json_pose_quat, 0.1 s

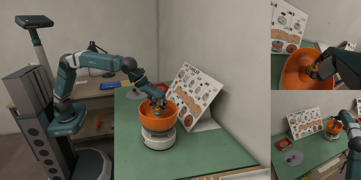R 634 -300 190, 8 9 -99, 78 -62 0, 17, tips 14 25 124, 15 70 125, 7 45 65. Camera 519 -873 575, 3 90 -44, 99 -7 -8
{"arm": {"position": [0.634, -0.300, 0.190], "rotation": [0.025, -0.899, -0.434, -0.054], "gripper": 0.017, "thumb": [0.014, 0.025, 0.124], "index": [0.015, 0.070, 0.125], "middle": [0.007, 0.045, 0.065]}}

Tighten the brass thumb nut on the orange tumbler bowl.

{"arm": {"gripper": 0.015, "thumb": [0.000, 0.028, 0.124], "index": [0.029, 0.067, 0.125], "middle": [0.007, 0.045, 0.066]}}
